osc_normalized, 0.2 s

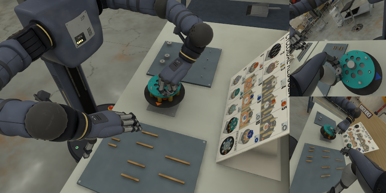R 539 -360 192, 0 0 -100, 34 94 0, 96, tips 15 -26 115, 21 119 115, 4 121 117, -12 121 113, -28 117 92. L 565 -59 115, 0 0 -100, 51 86 0, 17, tips 14 -30 124, 24 -62 125, 6 -63 125, -10 -42 56, -22 -42 51. Base. Camera 830 -571 707, -41 55 -73, 85 51 -9

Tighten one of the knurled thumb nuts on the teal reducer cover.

[0.000, 0.000, 0.000, 0.000, 0.000, 0.000, -1.00, 0.000, 0.000, 0.000, 0.000, 0.000, 0.000, 0.000, 0.000, 0.000, 0.000, 0.000, 0.000, 0.000, 0.000, 0.000, 0.000, -0.001, 0.005, -0.009, 0.006, -0.212, 0.63, -0.001, 0.053, 0.013, 0.006, -0.030, 0.006, 0.000, -0.030, 0.012, 0.000, 0.009, -0.002, 0.000, 0.000, 0.000, 0.000, 0.000, 0.000]
